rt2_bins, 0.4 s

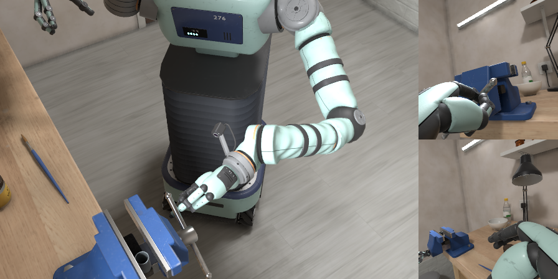R 448 -216 1101, 39 73 -56, 92 -35 19, 81, tips 13 -10 103, 18 89 104, 3 90 105. L 717 71 914, 44 -71 -56, -82 -5 -58, 0, tips 28 -66 79, 18 -77 106, 4 -33 54. Camera 1119 213 1575, -65 -14 -75, -21 98 -1

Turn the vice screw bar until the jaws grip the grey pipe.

0 128 127 128 128 128 128 0 128 128 128 128 128 128 128 128 128 171 168 126 128 128 128 255 128 128 128 132 123 126 128 128 128
